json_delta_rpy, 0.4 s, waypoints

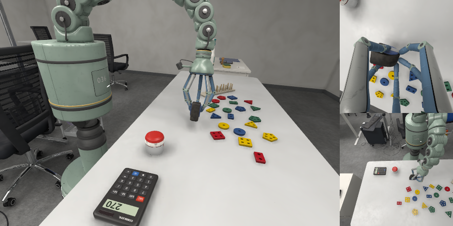R 599 -44 76, 0 -22 -97, 58 79 -18, 30, tips 0 -33 190, 20 -7 187, 6 9 184, -12 17 187, -31 -10 190. Camera 638 -682 365, -21 87 -45, 97 25 4

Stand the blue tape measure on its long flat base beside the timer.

{"arm": {"position": {"x": -11.7, "y": -7.8, "z": 34.3}, "rotation": {"roll": 17.7, "pitch": -13.4, "yaw": -11.8}, "grip": 0.08, "thumb": {"thumb_x": 0.0, "thumb_y": 17.4, "thumb_z": -5.3}, "index": {"index_x": -12.0, "index_y": 2.0, "index_z": -4.0}, "middle": {"middle_x": -1.1, "middle_y": -3.1, "middle_z": -1.2}, "ring": {"ring_x": 5.0, "ring_y": -11.0, "ring_z": -4.0}, "little": {"little_x": 25.1, "little_y": 6.0, "little_z": -8.0}}}
